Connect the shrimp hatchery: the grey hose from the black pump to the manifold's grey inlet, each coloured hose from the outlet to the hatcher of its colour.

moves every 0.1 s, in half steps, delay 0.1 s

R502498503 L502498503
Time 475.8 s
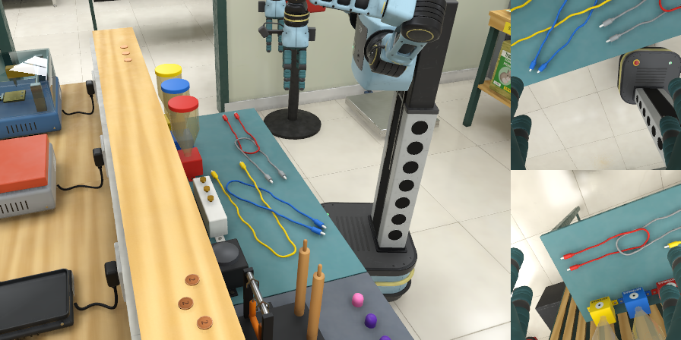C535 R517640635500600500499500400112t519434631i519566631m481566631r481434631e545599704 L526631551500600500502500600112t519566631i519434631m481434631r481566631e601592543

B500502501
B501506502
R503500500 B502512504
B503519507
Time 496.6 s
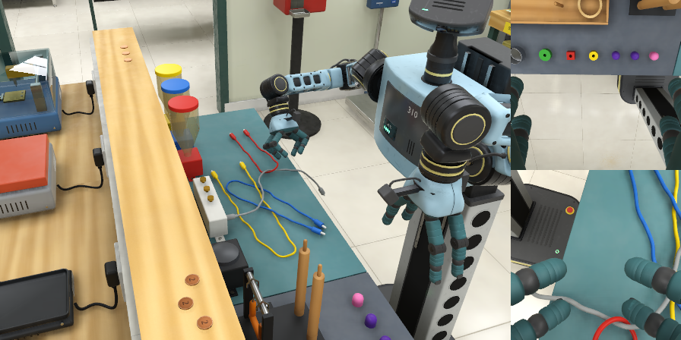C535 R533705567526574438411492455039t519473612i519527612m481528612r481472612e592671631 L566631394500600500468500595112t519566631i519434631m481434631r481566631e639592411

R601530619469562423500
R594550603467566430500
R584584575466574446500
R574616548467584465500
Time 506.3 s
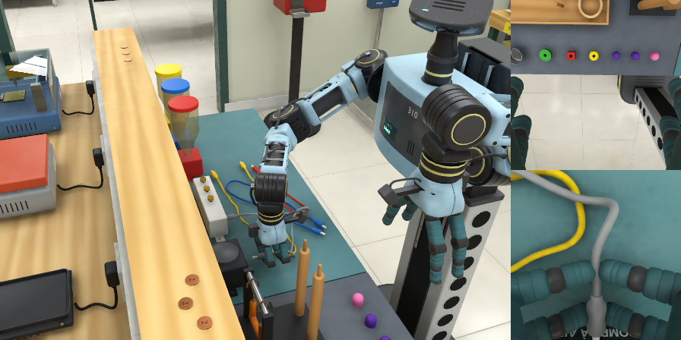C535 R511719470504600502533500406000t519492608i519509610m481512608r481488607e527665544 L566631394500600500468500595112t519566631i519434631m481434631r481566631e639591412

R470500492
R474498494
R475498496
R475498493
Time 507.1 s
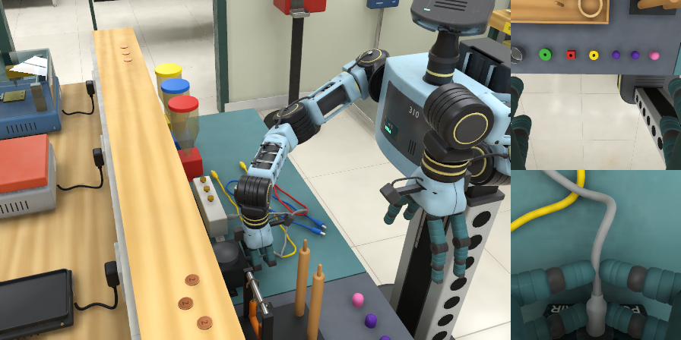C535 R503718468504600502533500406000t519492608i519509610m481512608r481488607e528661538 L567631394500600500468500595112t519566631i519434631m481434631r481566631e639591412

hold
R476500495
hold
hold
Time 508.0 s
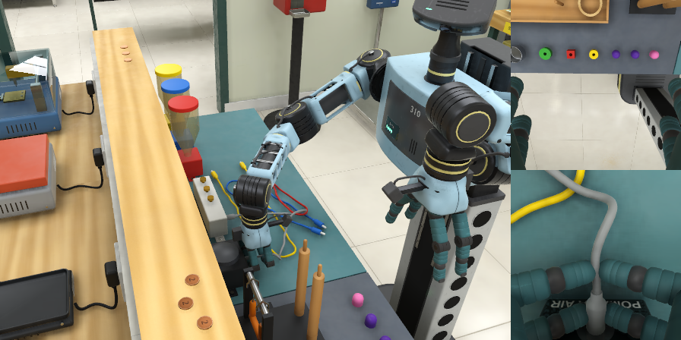C535 R503718468503600501533500406000t519492608i519509610m481512608r481488607e528661538 L567631394500600500468500595112t519566631i519434631m481434631r481566631e639591412

R509500506
hold
R508500504
hold
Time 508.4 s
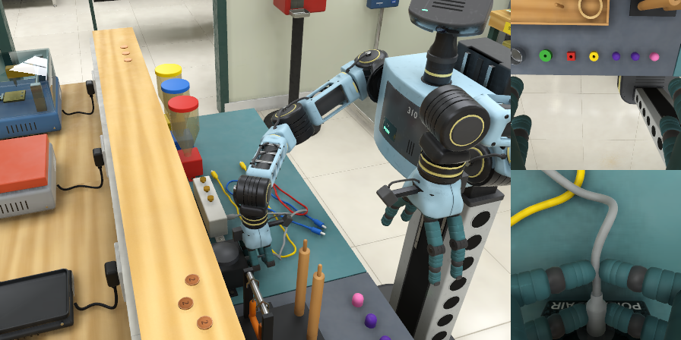C535 R503718468503600502533500406000t519492608i519509610m481512608r481488607e527662539 L566632394500600500468500595112t519566631i519434631m481434631r481566631e639591411

hold
hold
R502498503
hold
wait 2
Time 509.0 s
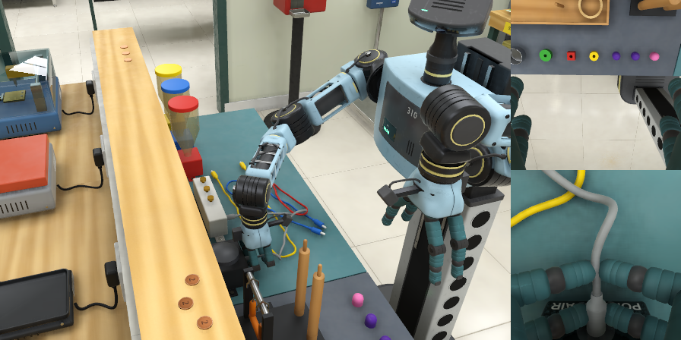C535 R503718468504600502533500406000t519492608i519509610m481512608r481488607e528662539 L566632394500600500468500595112t519566631i519434631m481434631r481566631e640592412

R502498503
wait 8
Rt500514488i500478477m500480481r500520482
R505500504t500503496i500490490m500490492r500509493
R507502503t500487502i500509500m500507502r500492502
Rt500481504i500518502m500515504r500484504
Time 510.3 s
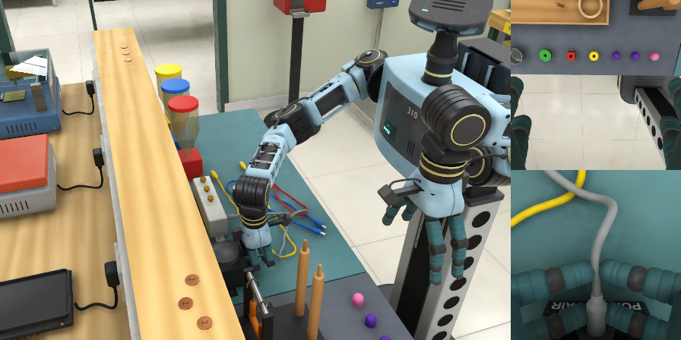C535 R503718468504600502533500406003t519490608i519510609m481513608r481487608e528662539 L566632394500600500468500595112t519566631i519434631m481434631r481566631e640591412

Rt500480504i500521502m500517504r500483504
Rt500489502i500514502m500512503
Rt500497500i500506501m500505501r500495501
Rr500499500
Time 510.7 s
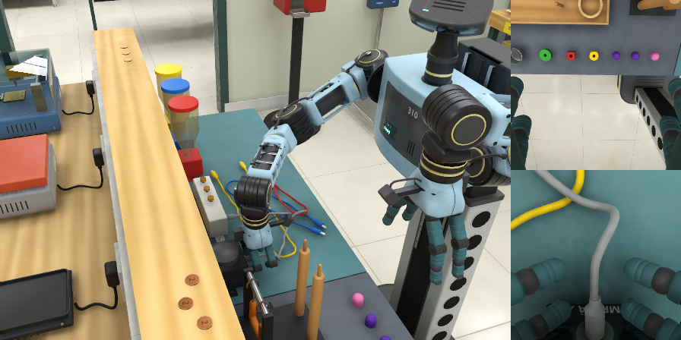C535 R504719468504600502533500406039t519473612i519528612m481528612r481473612e528662539 L566632394500600500468500595112t519566631i519434631m481434631r481566631e640592412

hold
R502498503
R504488505
R506470505
R506450515500506500500
R503432538500516500500
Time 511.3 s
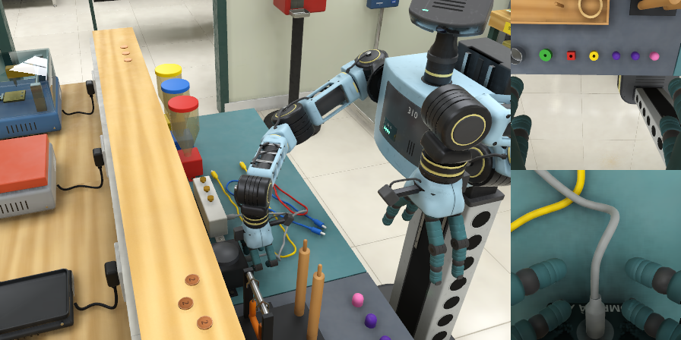C535 R504717468504600502533500406039t519473612i519528612m481528612r481473611e527661540 L566632394500600500468500595112t519566631i519434631m481434631r481566631e640591412

R494430571500530500500
R480444606498548501500
R467464632498560501500
R461478647500568500500
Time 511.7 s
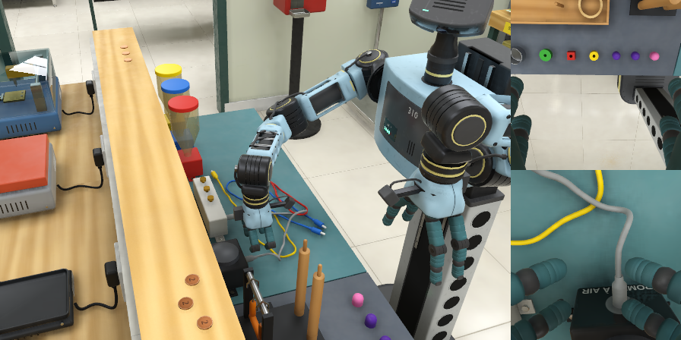C535 R503707478503600500517500402039t519473612i519528612m481528612r481473611e522663554 L566632394500600500468500595112t519566631i519434631m481434631r481566631e640592412

R455486653501572502500
R455492656501574502500e494504635
R453496657503574500500e500490636
R452500656503574500500e507484633
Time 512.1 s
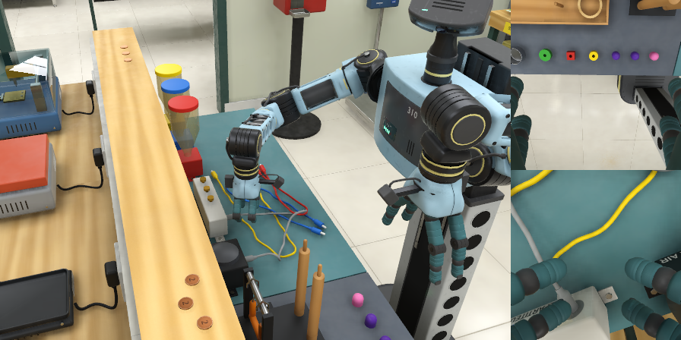C535 R496705501502600499480499402039t519473612i519528612m481528612r481473611e520665575 L566632394500600500468500595112t519566631i519434631m481434631r481566631e640592412

R452506656503574500500e519486625
R450510657501574502500
R449512658501574502500
R448514656503572500500
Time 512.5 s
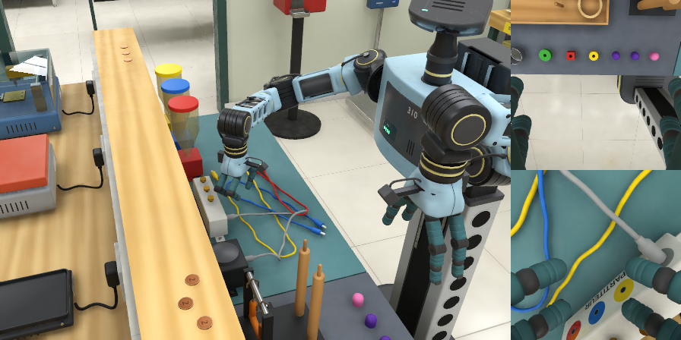C535 R488706524501600498444499417039t519473612i519528612m481528612r481473611e524663594 L566631394500600500468500595112t519566631i519434631m481434631r481566631e640592411

R446516650503570500500
R446516637503564500500
R448516616504556502500
R454512590504544502500
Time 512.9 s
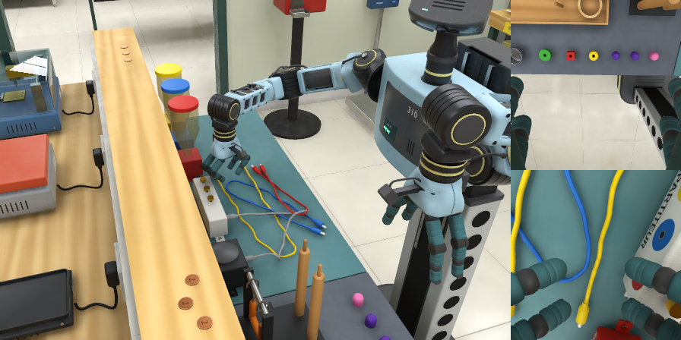C535 R480708547500600499418500443039t519473612i519528612m481528612r481473611e529661606 L566631394500600500468500595112t519566631i519434631m481434631r481566631e640592411

R463508561501530502500
R477504536
hold
hold
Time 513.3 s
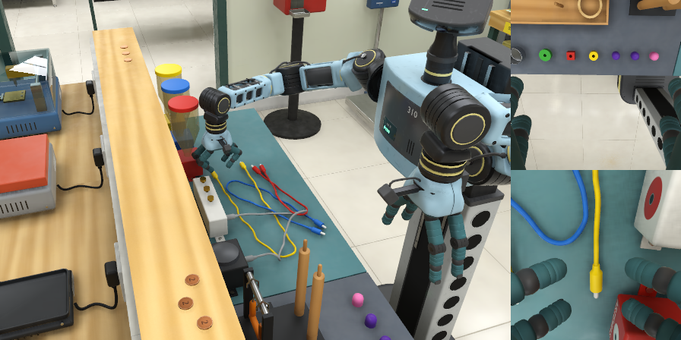C535 R474710557500600500410500457039t519473612i519528612m481528612r481473611e530661608 L566631394500600500468500595112t519566631i519434631m481434631r481566631e639591411

hold
hold
R501518504t500503498i500497498m500497498r500503498
R500538507
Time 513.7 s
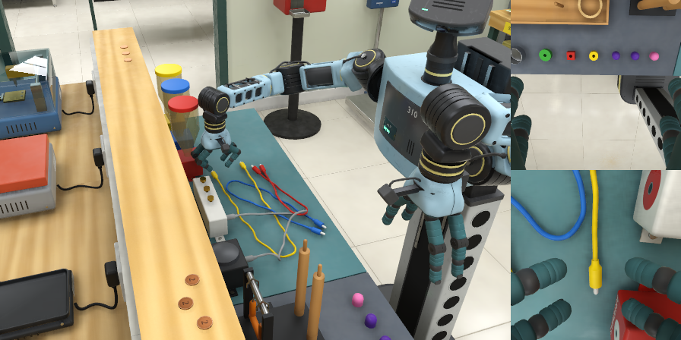C535 R473710557500600500409500458038t519473611i519527612m481527612r481473611e530661608 L566631394500600500468500595112t519566631i519434631m481434631r481566631e640591412

R500558510503500500500t500503498i500497498m500497498r500503498
R501568512t500503499i500497498m500497498r500503499
R500566510t500503500i500497499m500497499r500503500
R500558507500498500500i500497499m500497499
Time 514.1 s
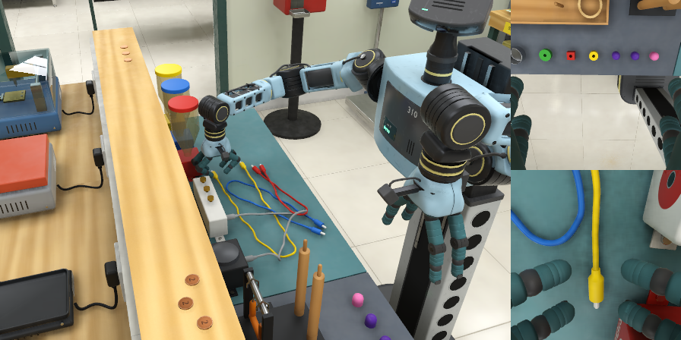C535 R473720559500600501409500458030t519477609i519524609m481524609r481477609e531663608 L566631394500600500468500595112t519566631i519434631m481434631r481566631e640591412

R501544504t500505498i500494497m500495497r500506497
R501532502t500501500i500498500m500498500r500501500
hold
hold
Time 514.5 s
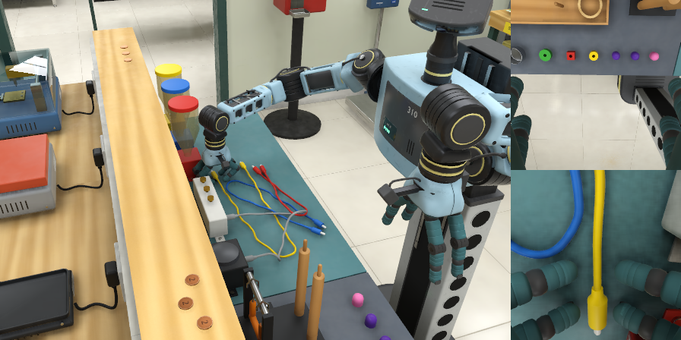C535 R473725559500600500410500457023t519480608i519520608m481521608r481480608e532665607 L567631394500600500468500595112t519566631i519434631m481434631r481566631e640591412

Rt500498501i500502501m500501501
Rr500498501
Rt500497501
Rm500502501
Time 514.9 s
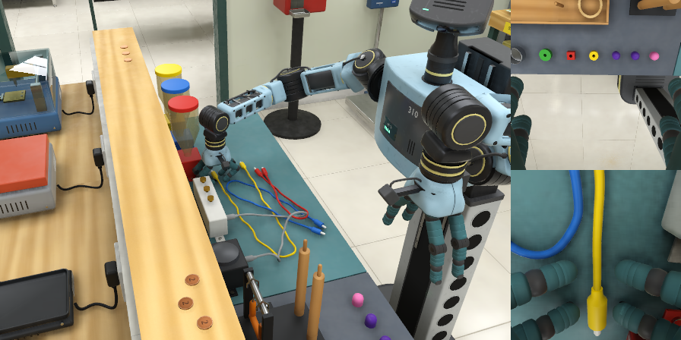C535 R473725559500600500410500457024t519480608i519520608m481520608r481480608e532665607 L566631394500600500468500595112t519566631i519434631m481434631r481566631e639591411

Rt500497502i500502502r500498502
Rt500503501i500497501m500496501r500503501
Rt500504501i500496501r500504501
hold
Rt500504501i500496501m500495501r500504501
Rt500504501i500496501r500504501
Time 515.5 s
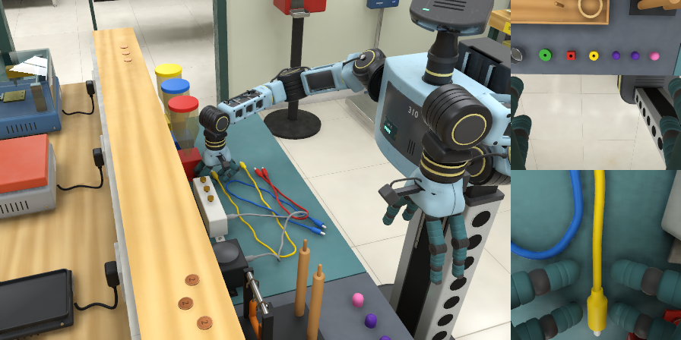C535 R473725559500600500410500457016t519484608i519516608m481516609r481484609e532665607 L567631394500600500468500595112t519566631i519434631m481434631r481566631e639591411

Rt500504501i500496501m500495501r500504501
Rt500504500i500495500m500498500r500505500
Rt500505500i500495500m500501500r500499500
Rt500505500i500495500
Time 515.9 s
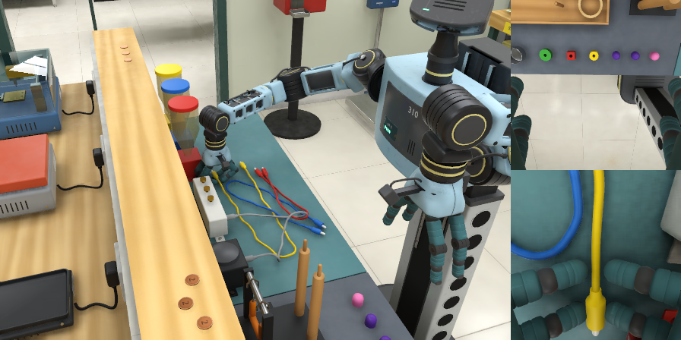C535 R473725559500600500410500457007t519488609i519512609m481514609r481486609e532665607 L567631394500600500468500595112t519566631i519434631m481434631r481566631e639591411

Rt500504500i500496500
Rt500504501i500496501
Rt500503498i500495497m500495497r500505497
Rt500509493i500486489m500485490r500515490
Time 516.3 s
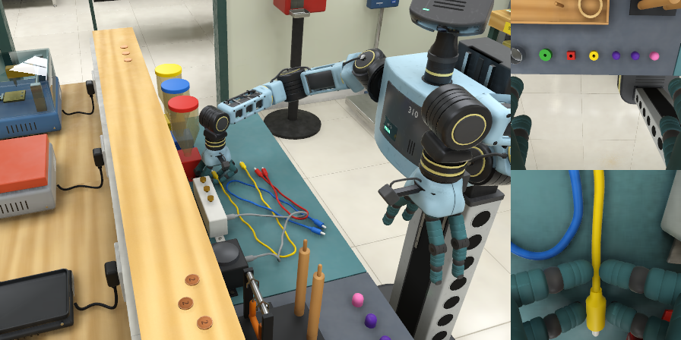C535 R473725559500600500410500457002t519491609i519510609m481515609r481485609e532665607 L567631394500600500468500595112t519566631i519434631m481434631r481566631e639591411

Rt500514486i500479478m500478480r500522480
R502506503t500515486i500478477m500478479r500522479
R514500505r500521480
R524492510i500479479
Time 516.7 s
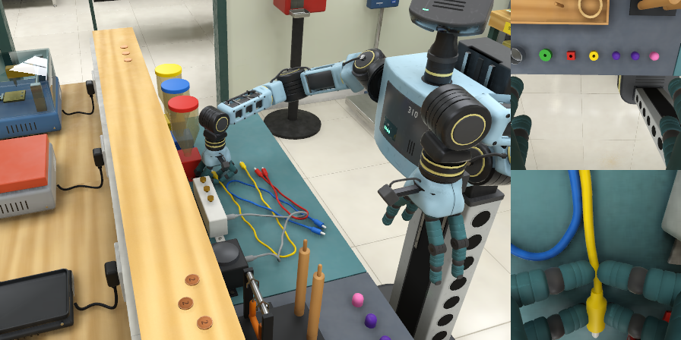C535 R473726559500600500410500457000t519492607i519508607m481512607r481489607e532665608 L566631394500600500468500595112t519566631i519434631m481434631r481566631e639591412

R541476515
R551456515
R548426502500490500500e511466536
R542402482500474500500
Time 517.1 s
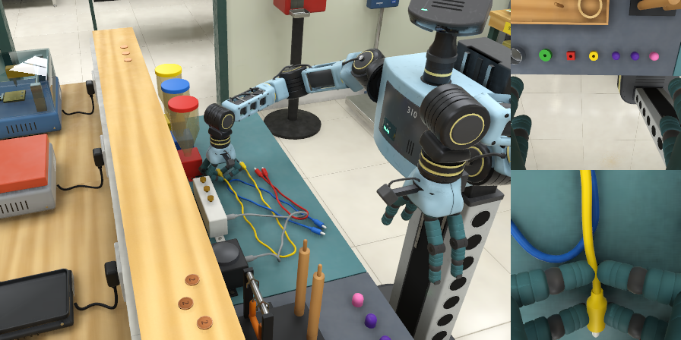C535 R479722561499600500410500457000t519492607i519508607m481512607r481489607e535662613 L566631394500600500468500595112t519566631i519434631m481434631r481566631e639592412

R542400452502448499500
R548412426502422499500
R555436409500404497500
R557456402500394497500
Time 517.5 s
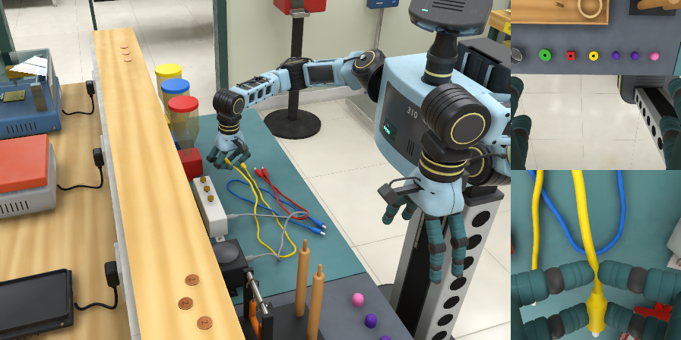C535 R485708554499600501425500434000t519492607i519508608m481512607r481489607e532659612 L566631394500600500468500595112t519566631i519434631m481434631r481566631e639592412

R557478402500392497500
R556498403502390499500
R551518404500390500500
R545534406499392498500
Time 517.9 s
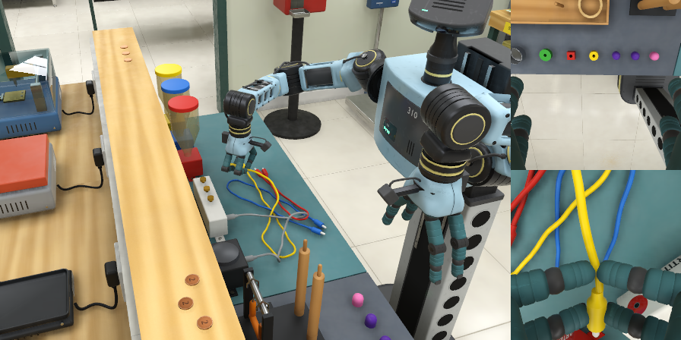C535 R494705538500600501473501404000t519492607i519508608m481512607r481489607e528662604 L566631394500600500468500595112t519566631i519434631m481434631r481566631e639592412

R528552413499404498500
R512566425499422498500
R493566446500448500500
R483558466498470501500
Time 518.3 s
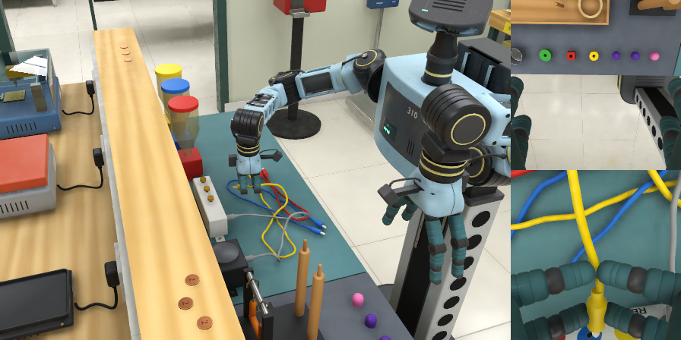C535 R498712525500600501523501403000t519492607i519508607m481512607r481489607e525666595 L566631394500600500468500595112t519566631i519434631m481434631r481566631e639592412

R484538485
R491520494498496501500
hold
hold
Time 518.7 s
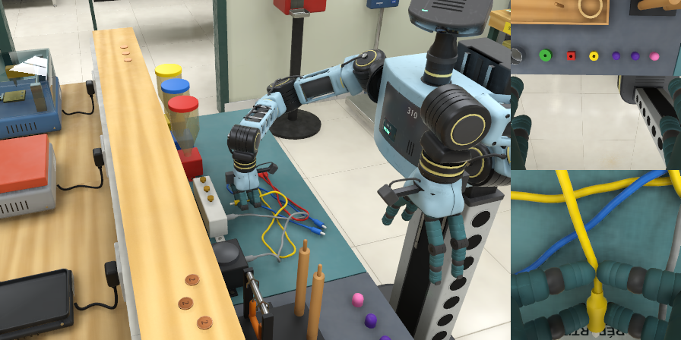C535 R495719522500600501532501405000t519492607i519508607m481512607r481489607e525667592 L566631394500600500468500595112t519566631i519434631m481434631r481566631e639592412

hold
R489498498500498500500
R476498495498494501500
R470496492
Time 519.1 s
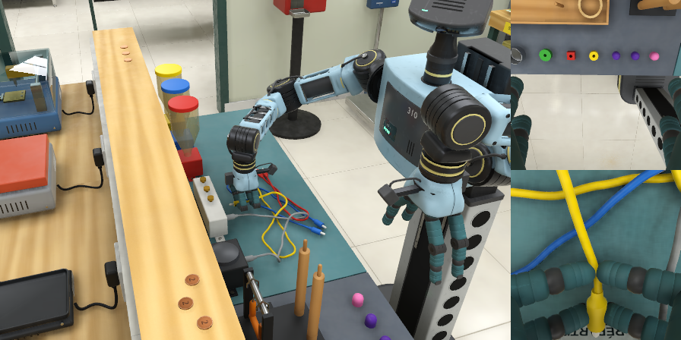C535 R494719521500600501533501405000t519492607i519508607m481512607r481489607e524667591 L566631394500600500468500595112t519566631i519434631m481434631r481566631e639592412

R467498492
R471498491
R474498492
R476498495500500500500
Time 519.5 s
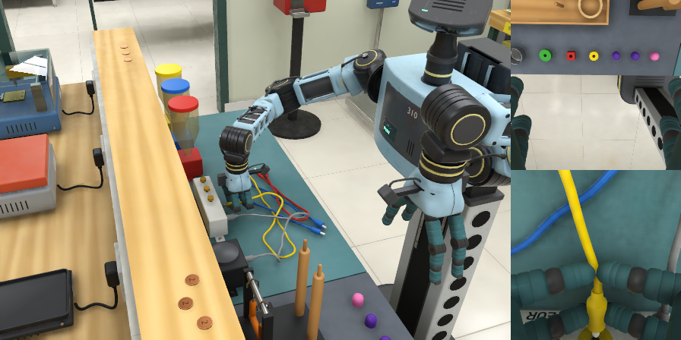C535 R489718520500600500534500406000t519492607i519508607m481512607r481489607e523666588 L566631394500600500468500595112t519566631i519434631m481434631r481566631e639592412

R476498495
R476498495
R473500493
R471500491
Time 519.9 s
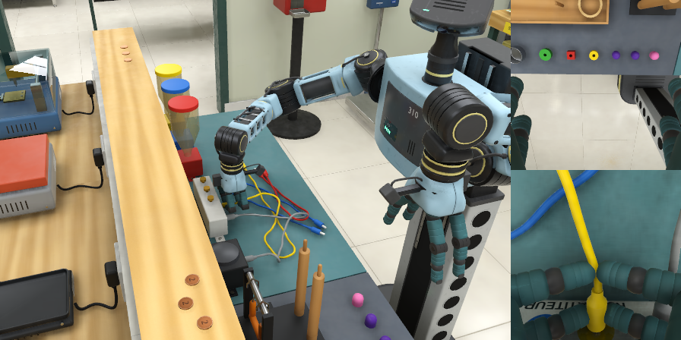C535 R487718519500600500534500406000t519492607i519508607m481512607r481489607e523666586 L567631394500600500468500595112t519566631i519434631m481434631r481566631e639592412

R470500492
R471500491
R478500494
hold
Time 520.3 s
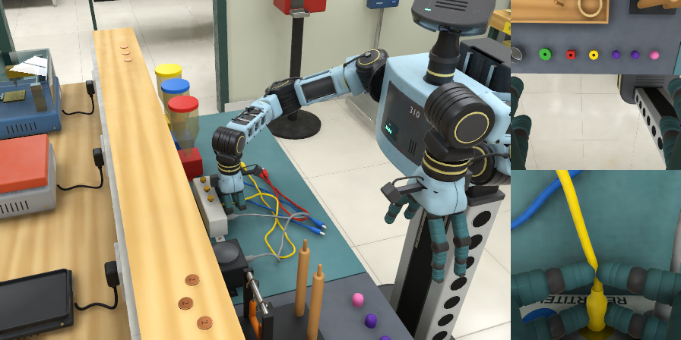C535 R485718519499600500535500406000t519492607i519508608m481512607r481489607e522666585 L568631395500600500468500595112t519566631i519434631m481434631r481566631e639592412

hold
hold
R490500497
R500500500e499492506
R505500504
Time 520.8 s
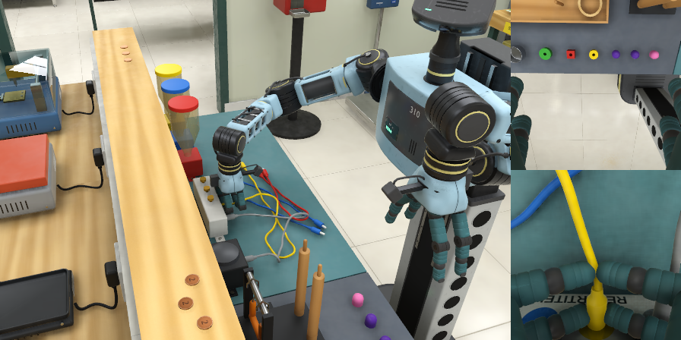C535 R485718519499600500535500406000t519492607i519508608m481512607r481489607e522666585 L567631394500600500468500595112t519566631i519434631m481434631r481566631e639592412

R508500504
hold
R507500503
hold
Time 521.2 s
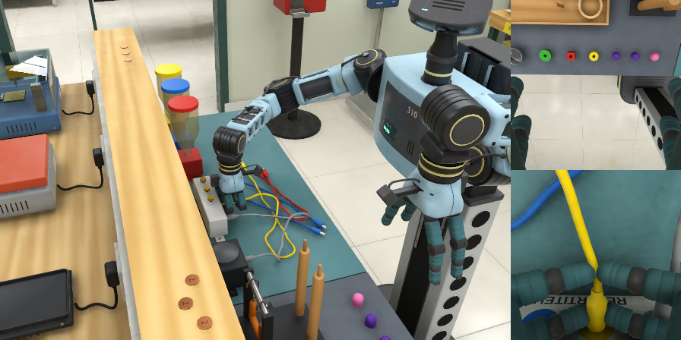C535 R486718519499600500534500406000t519492607i519508608m481512607r481489607e522665586 L566632394500600500468500595112t519566631i519434631m481434631r481566631e639591411

hold
hold
R504498502500500500500
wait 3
Rt500513489i500481481m500480481r500519483
R507500503t500503496i500491491m500489491r500510492
R508500504t500489503i500509502m500506502r500493503
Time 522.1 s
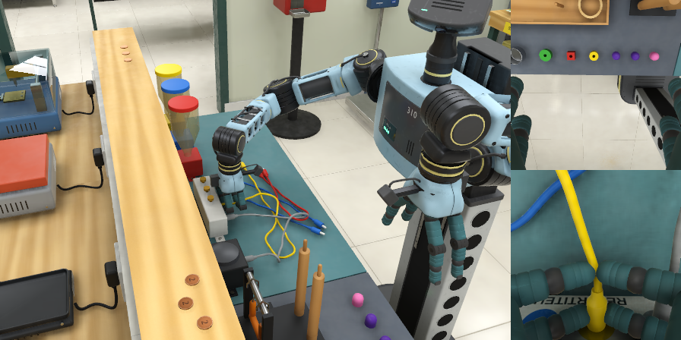C535 R486718519500600500534500406000t519492607i519508608m481512608r481488607e522665586 L566632394500600500468500595112t519566631i519434631m481434631r481566631e640592412

Rt500481505i500519504m500515504r500484505
Rt500480505i500522504m500517504r500483505
Rt500488502i500515503m500513503
Rt500496500i500506501m500505501r500495501
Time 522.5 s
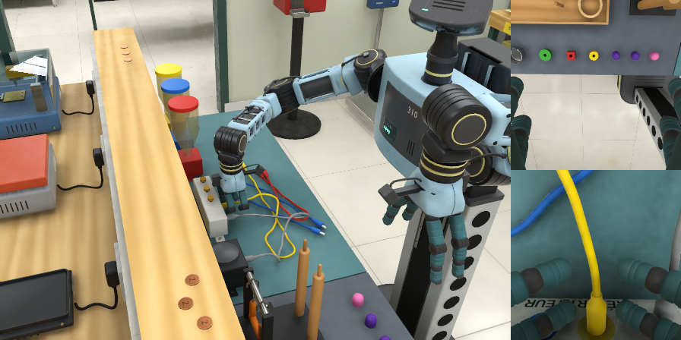C535 R487718519500600500534500406038t519472612i519527611m481527611r481473612e522665587 L567631394500600500468500595112t519566631i519434631m481434631r481566631e640592412

hold
hold
hold
R504492502
R505476504
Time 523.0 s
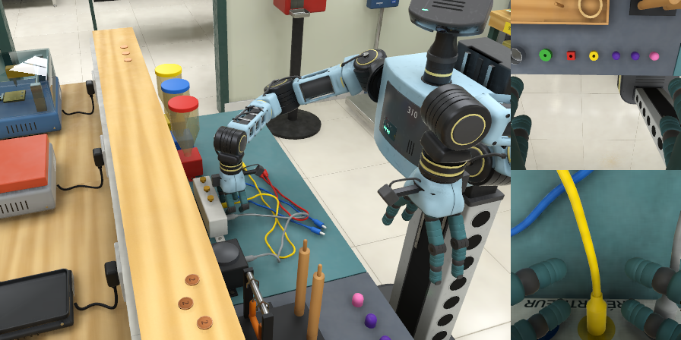C535 R487718519500600500534500406039t519473612i519527612m481527612r481472612e522665587 L566631394500600500468500595112t519566631i519434631m481434631r481566631e640592412

R512456506500508500500
R522436514500524500500
R533428525500546500500
R540438535499568498500
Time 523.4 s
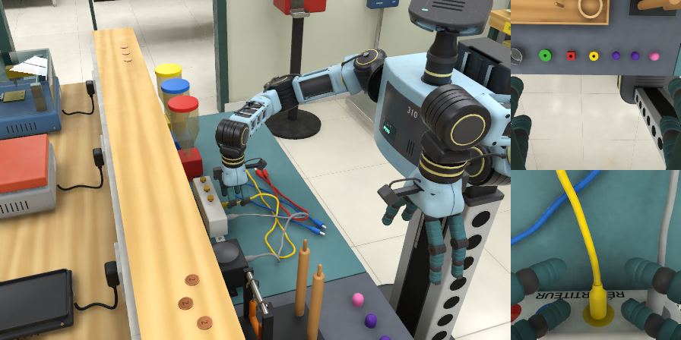C535 R489710520499600500525500403039t519473612i519527612m481527612r481472612e522663589 L566632394500600500468500595112t519566631i519434631m481434631r481566631e640592412

R545456542499586498500
R544476544499596498500
R544490547500600497500
R541500547500602497500
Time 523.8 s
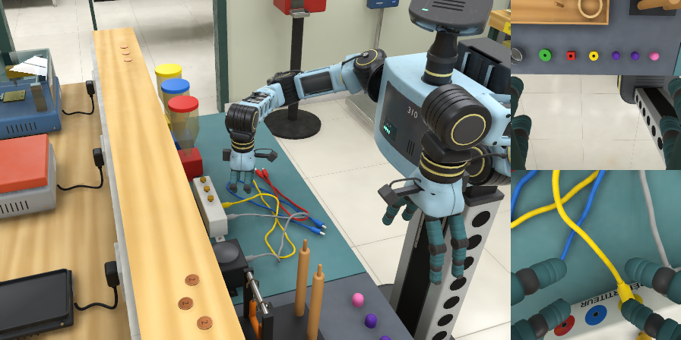C535 R496705528500600499472499404039t519473612i519527612m481527612r481472612e525664596 L566631394500600500468500595112t519566631i519434631m481434631r481566631e639592412

R538508549502602499500
R536514550500602500500
R535518549500598500500e531504549
R531520547500592500500
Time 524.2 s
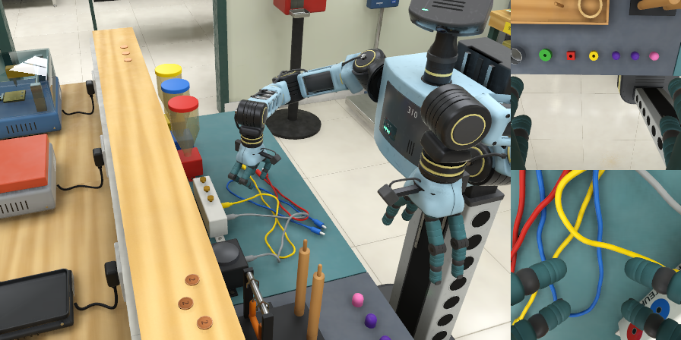C535 R501707534499600500431499428039t519473612i519527612m481527612r481472612e530665604 L566631394500600500468500595112t519566631i519434631m481434631r481566631e639592412

R526520540499580498500
R519518533499564498500
R515512524499546498500
R509508516
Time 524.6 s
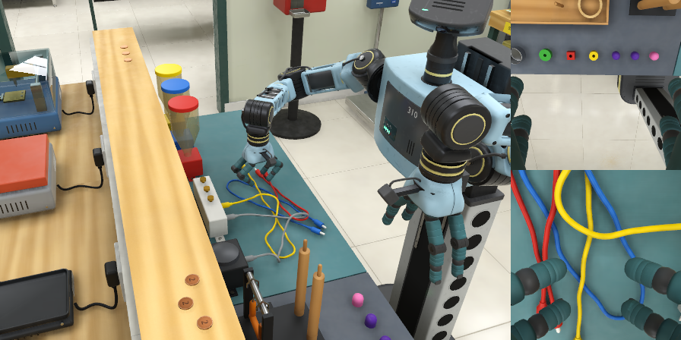C535 R504709539500600499409499459039t519473612i519527612m481527612r481472612e534665610 L566631394500600500468500595112t519566631i519434631m481434631r481566631e639592412

hold
hold
R501500502500502500500
hold
hold
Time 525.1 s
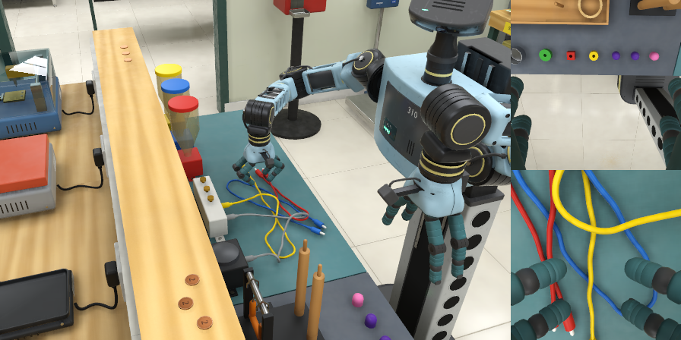C535 R505710540500600499407500464039t519473612i519527612m481527612r481472612e534665610 L566631394500600500468500595112t519566631i519434631m481434631r481566631e639592412

hold
B501497500
B501487501
B501472501
